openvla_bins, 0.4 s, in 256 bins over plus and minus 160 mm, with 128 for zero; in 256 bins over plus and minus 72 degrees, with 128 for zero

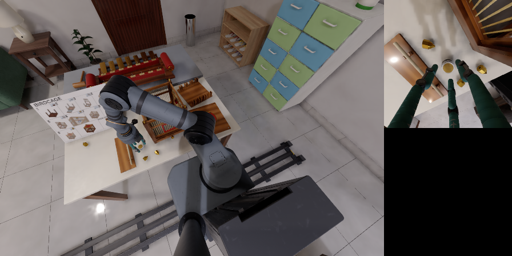R -343 116 874, 0 50 87, 83 -49 28, 56. Base. Camera 874, 0 -50 -87

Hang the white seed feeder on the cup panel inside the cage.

128 135 141 128 128 128 111 128 128 128
